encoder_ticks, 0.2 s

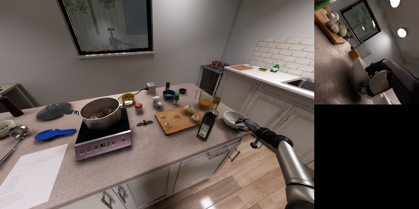R joints 152 114 46 59 -53 -41 -75, 406 -674 963, 59 -16 -79, 80 -4 60, 27, tips 12 19 105, 18 59 106, 3 58 105, -10 60 102. Torso joints 775. Base. Head -19 35. Camera 133 -32 1465, 77 -26 -58, -32 -95 0
3776,3350,2571,2715,1450,1582,1199,27,12,19,105,18,59,106,3,58,105,-10,60,102,775,0,0,2048,1834,2451

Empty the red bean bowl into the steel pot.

3661,3350,2703,2791,1403,1576,1290,27,12,19,104,18,59,106,3,58,104,-11,60,102,776,0,0,2048,1835,2451
